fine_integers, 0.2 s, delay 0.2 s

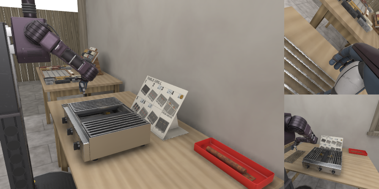R 342 208 90, 0 0 -100, -5 100 0, 56, tips 13 5 105, 17 74 105, 3 73 105, -10 74 102, -23 75 92. Base. Camera 2 -1234 537, 49 82 -31, 86 -51 3
34183,20787,9031,726,-31399,36,5599,1273,504,10468,1733,7378,10538,330,7348,10521,-1039,7402,10239,-2281,7540,9157,0,0,0

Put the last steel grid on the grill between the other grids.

34202,20801,7946,731,-31397,31,5627,1285,480,10467,1814,7396,10527,332,7365,10522,-1041,7385,10238,-2293,7527,9179,5,-1,-1
